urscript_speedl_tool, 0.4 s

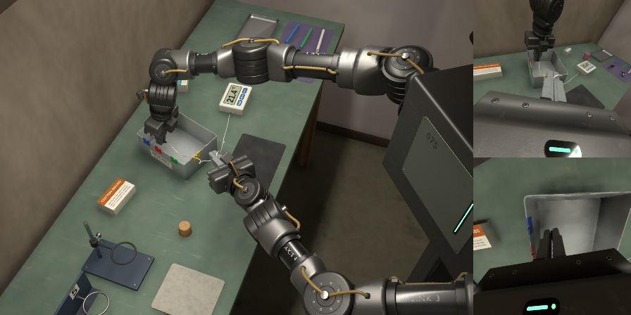R -233 1102 995, -15 98 8, 47 0 88, 5. L -60 975 819, -48 27 84, 87 0 49, 0. Camera 1169, 0 77 64, 100 0 0

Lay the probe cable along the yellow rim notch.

speedl(in_tool([-0.014, 0.000, 0.082, 0.00, 0.00, 0.00]), a=5) # right
rq_move(245) # right
speedl(in_tool([-0.010, -0.001, 0.002, 0.00, 0.00, 0.00]), a=5) # left
rq_move(255) # left
